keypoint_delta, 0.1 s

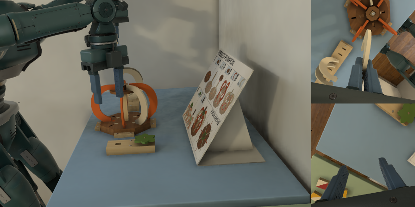R -130 226 831, 0 100 0, 69 0 72, 58. L -165 150 1307, -2 100 0, -92 -1 -40, 5. Base. Camera 455, -2 29 96, 100 6 0

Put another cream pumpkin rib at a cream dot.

R500500500 L490489462503500507497500491 B500500500
